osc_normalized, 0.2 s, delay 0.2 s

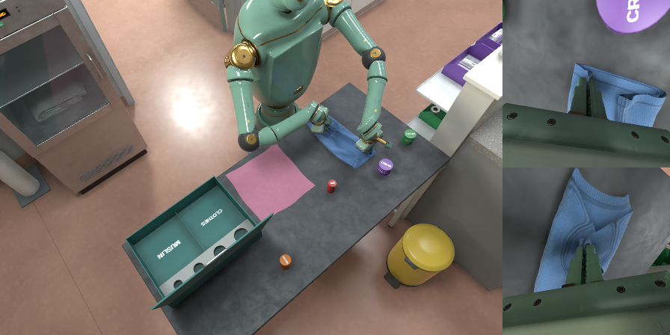R 352 -13 35, 0 44 -90, -51 77 37, 4. L 560 49 26, 4 24 -97, 0 -97 -24, 3. Base. Camera 981 -820 1398, -43 26 -86, 62 78 -8

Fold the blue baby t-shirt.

[-0.001, -0.013, -0.002, 0.000, 0.000, 0.000, 0.81, -0.001, -0.028, -0.003, -0.034, -0.009, 0.001, 0.80, 0.000, 0.000, 0.000]
